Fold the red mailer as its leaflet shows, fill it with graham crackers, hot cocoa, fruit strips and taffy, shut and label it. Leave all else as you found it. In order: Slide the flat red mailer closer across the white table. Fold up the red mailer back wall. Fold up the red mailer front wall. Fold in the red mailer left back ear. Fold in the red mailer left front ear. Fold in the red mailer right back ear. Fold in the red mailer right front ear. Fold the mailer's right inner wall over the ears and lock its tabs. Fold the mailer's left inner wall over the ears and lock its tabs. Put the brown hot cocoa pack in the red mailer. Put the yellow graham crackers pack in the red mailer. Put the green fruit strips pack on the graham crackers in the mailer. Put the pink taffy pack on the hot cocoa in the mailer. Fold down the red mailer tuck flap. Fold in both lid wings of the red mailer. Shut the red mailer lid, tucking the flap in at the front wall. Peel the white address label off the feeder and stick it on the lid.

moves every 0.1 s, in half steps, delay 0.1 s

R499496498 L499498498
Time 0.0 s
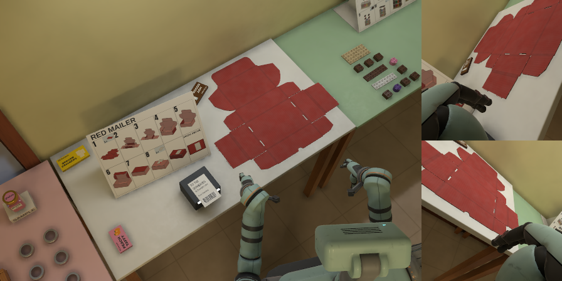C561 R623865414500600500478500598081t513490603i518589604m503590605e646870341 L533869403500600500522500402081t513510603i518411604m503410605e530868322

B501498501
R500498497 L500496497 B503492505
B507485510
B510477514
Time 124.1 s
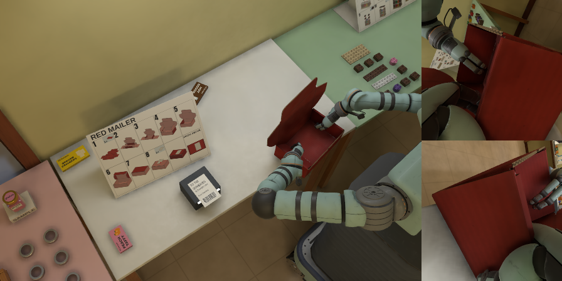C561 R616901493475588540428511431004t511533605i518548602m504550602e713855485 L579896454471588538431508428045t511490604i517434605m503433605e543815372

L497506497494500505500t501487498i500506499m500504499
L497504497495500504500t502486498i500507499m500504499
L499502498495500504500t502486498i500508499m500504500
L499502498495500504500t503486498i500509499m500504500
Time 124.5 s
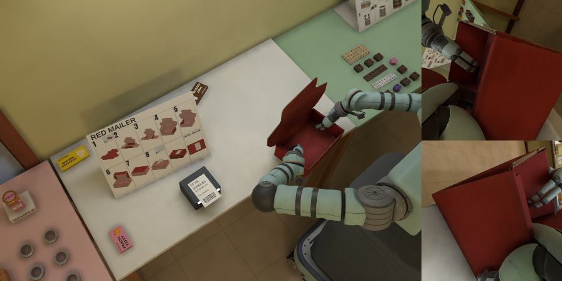C561 R616901493475588540428511431004t511533605i518548602m504550602e713855485 L578897453467588534431502428035t510485604i517437605m504437604e543813375

L499504498t503485498i500509499m500504500
L497504500t503484497i500509498m500504499
L497502500t503483497i500509498m500504500
L497502500500500497500t503482496i500509498m500504499
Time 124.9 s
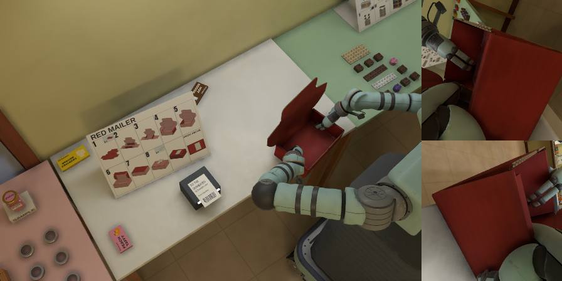C561 R616901493475588540428511431004t511533605i518548602m504550602e713855485 L577898453465588532431499427025t510481604i517443604m504442604e543812377

L497504500503500495500t503482496i500509498m500504500
L497504500508500494500t503481495i500511497m500505499
L496504498511500491500t503480494i499512496
L495504497513500487500t503479493i499513496m500505498
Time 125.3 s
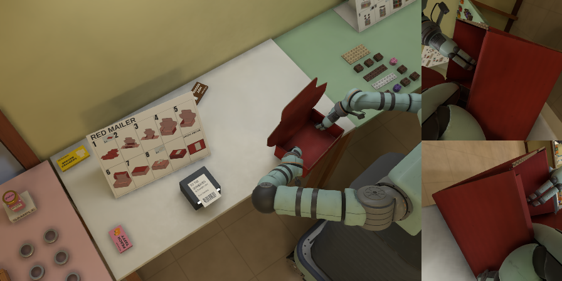C561 R616901493475588540428511431004t510533605i518548602m504550602e713855485 L577898452467588534431503427021t510478604i518444604m504446604e543814374

L495502497516500484500t504478493i499513496
L495502497517500483500i500514496m500506498
L496502498517502483500
L493502498517502486500t505478492i499516494m500508497
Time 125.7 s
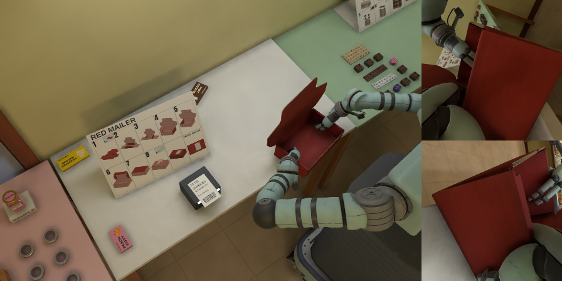C561 R616901493476588540428511431004t510533605i518548602m504550602e713855485 L576898452476587543433517428018t509476603i518445605m503445604e544821363

L496502498512500490500
L497502500t506478492i499517493m501509496
hold
Lt507478492i500516494m501509496
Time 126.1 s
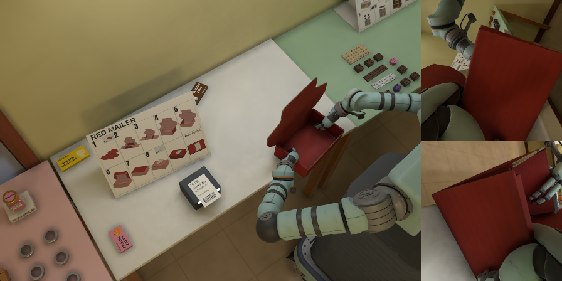C561 R616901493476588540428511431004t511533605i518548602m504550602e713855485 L576898451483585550434528430014t508473602i517447604m503446604e546828356

Lt507477491i500515494
hold
Lt506477490m500507497
hold
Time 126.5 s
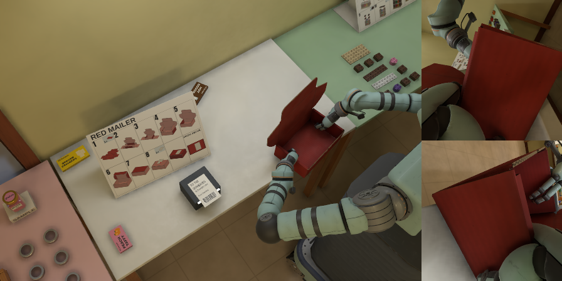C561 R616901493476588540428511431004t511532605i518548602m504550602e713854485 L575898451482585550434528430007t510471602i518452603m504450603e546828356

Li499509496
hold
Lt506479491
hold
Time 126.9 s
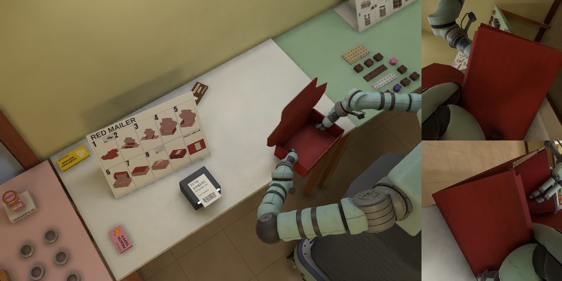C561 R616901493476588540428511431004t511532605i518548602m504550602e713854485 L575898451482585550434528430004t510470601i518454602m504451602e546828356

L505498506498500501500t506482493i499506497m500504498
L506500508491502508500t505486495i499504498m500502498
L506500508483502514500t505489496i499502499m500501499
L506502508481500518500t505491498i499500500
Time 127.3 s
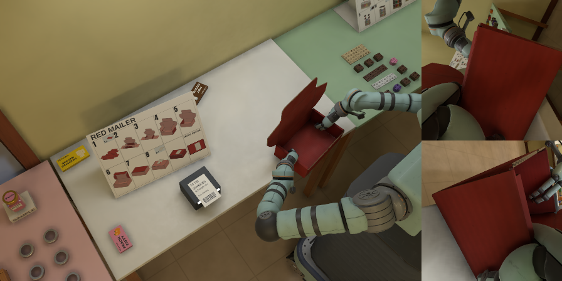C561 R616901493476588540428511431004t510532605i518548602m504550602e713854485 L575898451480586548433524429005t510470602i518454602m504451602e545825358

L506504508481500518500t504492498i500499500m499500500
L506506508482502515500t504493498
L505508506485502513500i500499500m500497502
L505510503489500509500m500496502
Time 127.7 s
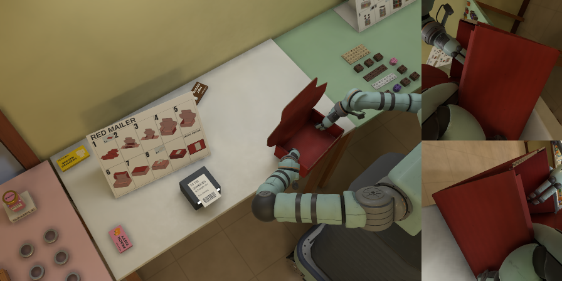C561 R616901493476588540428511431004t511533605i518548602m504550602e713854485 L575899451469588536431505428007t511472603i517452603m503451602e543816371

L504512502t503488497i500504500m500501501
L504516502497500500500
L504518502i500503500
Lt503488497
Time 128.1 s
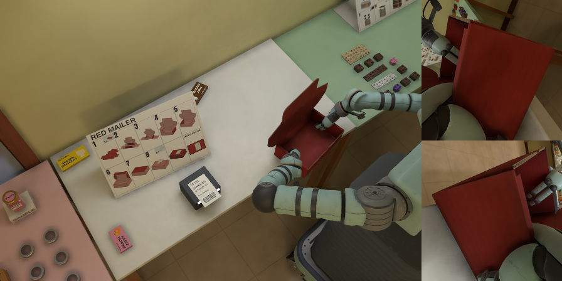C561 R616901493476588540428511431004t510533605i518548602m504550602e713854485 L575901451465588532431499427008t511473603i517454603m503451603e543814375

L501514502
hold
hold
R500506500501500502500 L501508504
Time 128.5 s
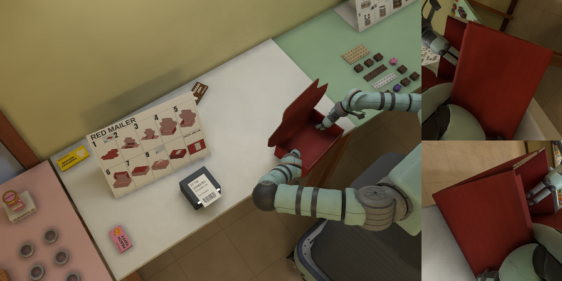C561 R616901493476588540428511431004t510533605i518548602m504550602e713855485 L576901451466589530431498427007t511473604i517455603m503452603e543813376

R501504502 L501504510504502502500
R506502510503502503500 L502502522504504502500
R512502521503506503500 L505502535504506502500
R517502527501506502500 L510502544501508502500
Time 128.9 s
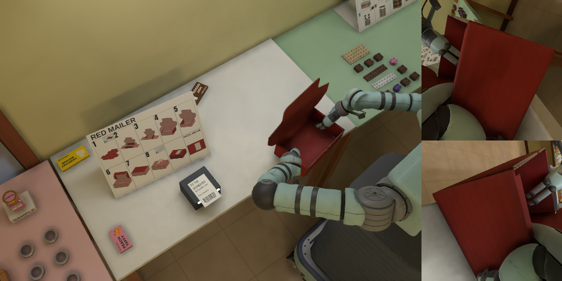C561 R617901495476588541427511433004t511533604i518549602m504550602e714854485 L576901454466589531430499428008t512474604i517455603m503452603e544813378

R520502530500506503500 L511502548501510502500
R520502533500508503500 L511502551503510500500
R520502533501508502500 L511502551502510499500
R518502531501508502500 L511502548502510499500
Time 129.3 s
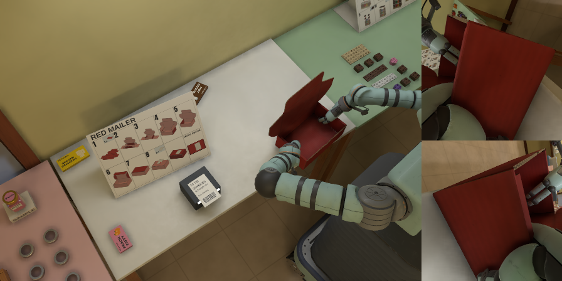C561 R621901501479588542423511438004t511533604i518549602m504550602e717853486 L577901463468588534426498433008t512474604i517455603m503452603e546812386

R517502530501508502500e512500495 L511502548501508502500
R517502530501508502500e512500495 L511502548501508502500
R519502529501508502500e512498498 L513502549502510499500
R518502531501508502500 L513502549502510499500
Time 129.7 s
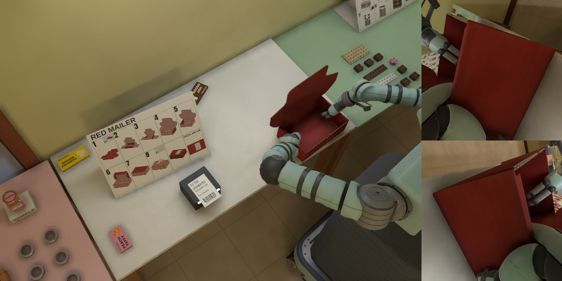C561 R625901508482588543419511443004t511533604i518549602m504550602e720852486 L579901473469588535422498438008t512474604i517455603m503452603e550810396

R517502530501506502500t506533481m500497499 L511502548502510499500
R517502530501506502500 L511502548502510499500
R516502528501508502500 L512500545503508500500
R510502518 L510502528503506500500
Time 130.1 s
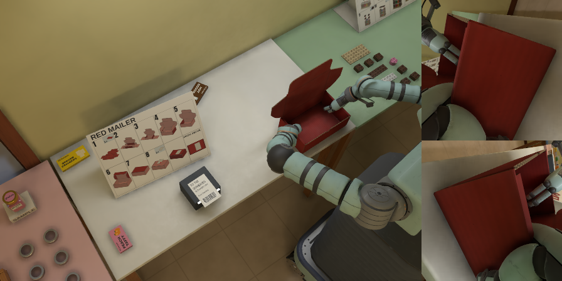C561 R629901515484588545415511448004t511533605i518549602m503550602e723850487 L580901483472588537418498443008t512474604i517455603m503452603e556809406

hold
hold
hold
R497502497t502518493i499494498m500499500 Lt501494498
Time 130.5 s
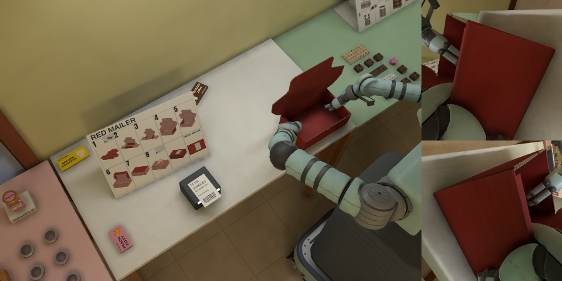C561 R630901517485588545414511449004t511533604i518549602m503550602e723850488 L581901485472588538417498444008t512474604i517455603m503452603e559809409

Rt500501500i500499500m500499500 L503502503t500501500
R495502497t500499500i500501500m500501500 Li500499500m500499500
R495502497t500499499i500502500m500502500 Lt500501500i500498500m500498500
R493502495t500500499i500503500m500503500 L500500500502500499500t500501500i500497500m500497500
R493500495t500499499i500503500m500504500 L500496500t500501499i500496500m500496500
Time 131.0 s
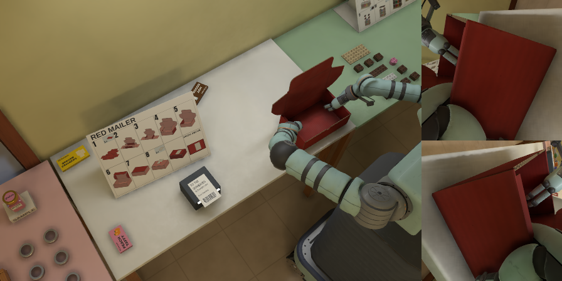C561 R630901516484588545415511449009t511529605i518550603m503551602e723850488 L581901486473588538417498445012t512477604i517454603m503451603e559809409

R496480495t501491500i500509502m500508502 L500476500t501503500i500492502m500494501
R496456495t502491499i500506502m500505502 L500450497
R501434494t502486499i500511502m500509502 L502426493t501507500i500488501m500491501
R506424492500500500500t502491499i500506501m500505501 L503416487500498500500t500503500i500494501m500496501
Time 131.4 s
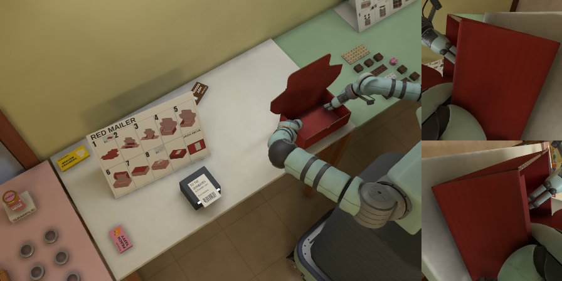C561 R629897516484588545415510449023t512522605i518558604m503558604e723849489 L581897486473588538417499445022t513480604i517447604m503445604e557805408

R515420487496500498500t501490500i500510501m500509501e515470521 L494420474500492497500t500507500i500491501m500492501
R529424481492500496500t500491500i500513500m500513500 L481428459503484495500t500510501i500489501m500489501
R545436476485498494500t499489500i499517500m500516500 L469444440504476492500t500514500i500484500m500484500
R561448470481496493500t499486500i499518499m500518500 L458458428504470492500t500516500i500483500m500483500e455486415
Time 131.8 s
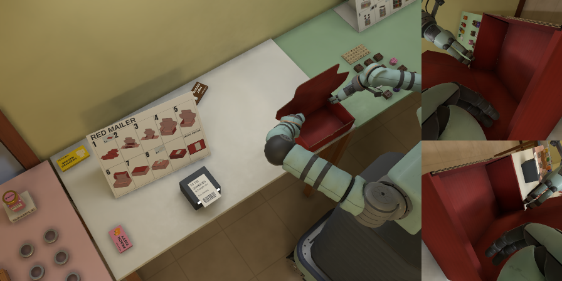C561 R632881513485589542415510449046t513510604i518569606m503568605e728842493 L579880481472588538421501439040t513488604i517435606m503435605e551791402

R567464465475496489500i500511499m500511500 L455470428505466491500t500517499i500485500m500482500e461500413
R567478462471496487500i500503500m500504500 L457478436505464491500t500513498i500490499m500486500e468512415
R566490463470496489500i500498500m500498500 L463488450505464491500i500492499e478522430
R563496463467496488500i500496500m500498500 L469494463505466491500e484526440
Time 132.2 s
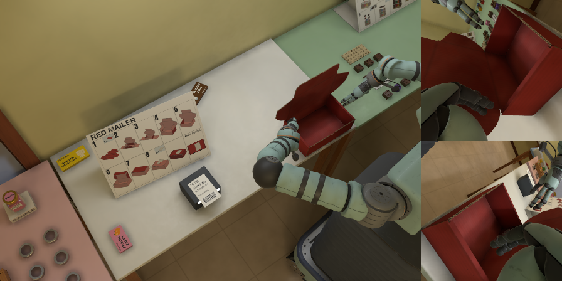C561 R646873506490596526417507445076t512497604i518586605m503584605e739831495 L570873466469589534438508422081t513508604i518415606m503414606e542790382

R561498464466496487500 L470496470505466491500t500501500e489530449
R557500465469496487500i500499500 L469498472505464491500e493528454
R536500478481498493500 L470500470505464491500e495524460
L473498471506466492500e496522461
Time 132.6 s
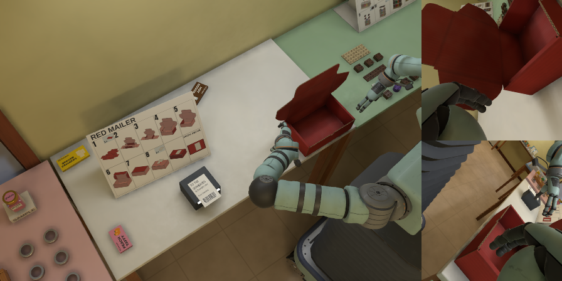C561 R659873497498600503419501442073t512496604i518582605m503582605e748824493 L563873459467590528462515409081t513511603i518411604m503411605e540796370

L473500471506466492500e499522467
L470498470505464491500
L471498472505466491500
L471498472506466492500
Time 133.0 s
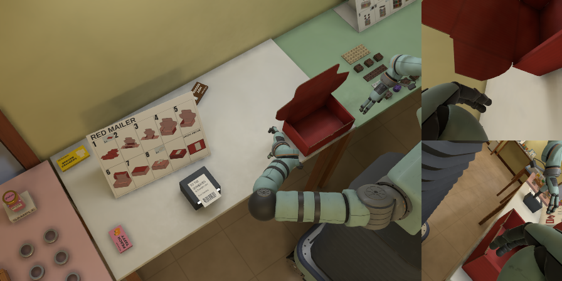C561 R661873496499600500419500441074t512496604i518582605m503582605e748824493 L557873453467592523489520403081t513511603i518411604m503411605e539800362

L471498472506464492500
L471498472505464491500
L471498472505466491500
L471498472506466492500
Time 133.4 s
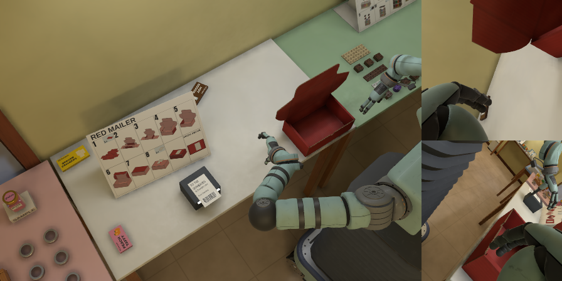C561 R661873496499600500419500441074t512496604i518582605m503582605e748824493 L550873447468593518517524404081t513511603i518411604m503411605e540803356

L471498472506464492500
L471498472505464491500e501502489
L473498471505466491500e501500489
L471496472505466493500e501502489
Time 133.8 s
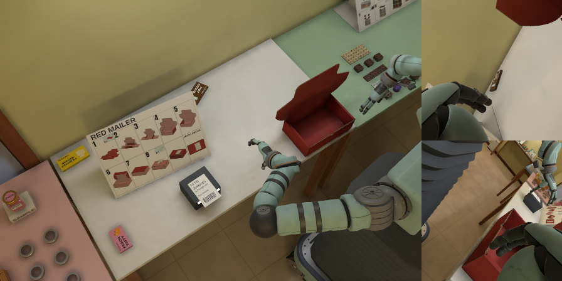C561 R661873496499600500419500441074t512496604i518582605m503582605e748824493 L544873441471595514543526413081t513511603i518411604m503411605e540804352

L471496472505464493500e501502492
L471498472505464491500
L470498470505466491500
L470496470505466491500
